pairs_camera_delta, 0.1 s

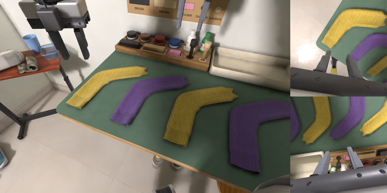R 126 -206 401, 0 67 74, -95 -23 21, 46. L -180 -110 362, 0 67 75, 100 -3 2, 42. Base. Head -15 48. Camera 1149, 0 -67 -74

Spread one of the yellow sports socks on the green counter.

R: position x=-30 y=-1 z=+12 rotation rx=+0.0 ry=+5.4 rz=+6.0 | L: position x=-10 y=+5 z=+4 rotation rx=+0.0 ry=+2.0 rz=+2.3 | head pan=-0.1 tilt=+0.0
